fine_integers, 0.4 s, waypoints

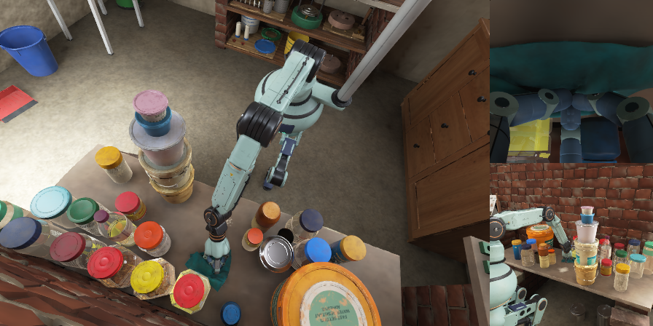R 679 -4 13, 54 26 -80, -3 96 29, 1, tips 0 -8 142, 5 6 144, -10 5 147. Base. Camera 765 12 977, -51 -8 -86, -37 92 13
67931,-353,1255,701,25361,3937,148,0,-780,14186,456,581,14436,-986,496,14684,0,0,0

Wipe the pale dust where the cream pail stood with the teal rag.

62869,-680,321,1251,25415,3849,698,0,-1439,14571,859,487,14616,-835,469,14597,19,20,9
